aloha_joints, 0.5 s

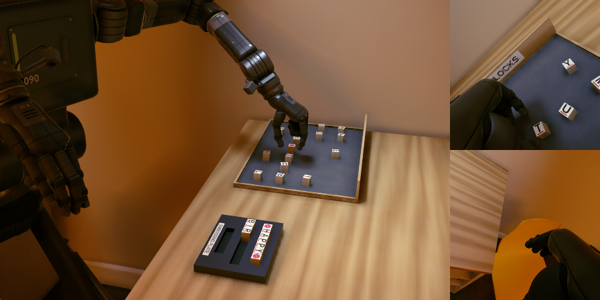R joints 81 68 -66 131 -116 86 -119, 412 -250 245, 0 0 -100, 100 0 0, 96, tips 15 -12 123, 21 106 124, 4 106 125, -13 107 122, -28 104 102. L joints 73 92 -97 110 49 -38 54, 398 488 60, 0 0 -100, -97 -24 0, 21, tips 15 -21 124, 15 -72 126, 6 -44 74, -10 -40 66, -22 -39 59. Torso joints 307. Base. Camera 1027 -663 619, -54 74 -41, 81 59 0
[1.279, 1.602, -1.694, 1.913, 0.854, -0.665, 0.951, 0.22, 0.015, -0.021, 0.124, 0.015, -0.072, 0.126, 0.006, -0.044, 0.074, -0.010, -0.040, 0.066, -0.022, -0.039, 0.059, 1.411, 1.181, -1.146, 2.291, -2.029, 1.496, -2.080, 1.00, 0.015, -0.012, 0.123, 0.021, 0.106, 0.124, 0.004, 0.106, 0.125, -0.013, 0.107, 0.122, -0.028, 0.104, 0.102, 0.307, 0.000, 0.000, 0.000]

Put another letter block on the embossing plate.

[1.279, 1.597, -1.693, 1.917, 0.846, -0.673, 0.962, 0.22, 0.016, -0.021, 0.124, 0.015, -0.072, 0.126, 0.006, -0.043, 0.074, -0.010, -0.040, 0.065, -0.021, -0.039, 0.060, 1.411, 1.181, -1.146, 2.291, -2.029, 1.496, -2.081, 1.00, 0.015, -0.012, 0.123, 0.021, 0.106, 0.124, 0.004, 0.106, 0.125, -0.013, 0.107, 0.122, -0.028, 0.104, 0.102, 0.307, 0.000, 0.000, 0.000]
